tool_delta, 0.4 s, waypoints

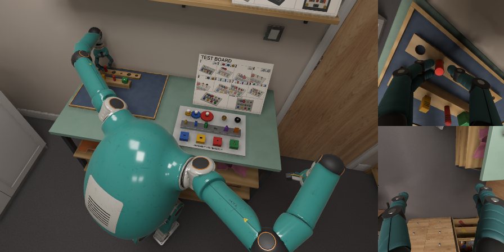R 448 811 300, 0 100 0, 17 0 98, 126, tips 0 -75 146, 12 74 147, -12 74 147. L -499 967 1187, 1 100 0, 91 0 42, 25, tips 0 21 145, 12 -21 147, -12 -21 146. Base. Camera 1824, 4 80 60, 100 -5 0

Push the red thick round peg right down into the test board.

R500500500i500500500m500500500 L500500501500500500491t500496500i500505500m500505500 B500500500
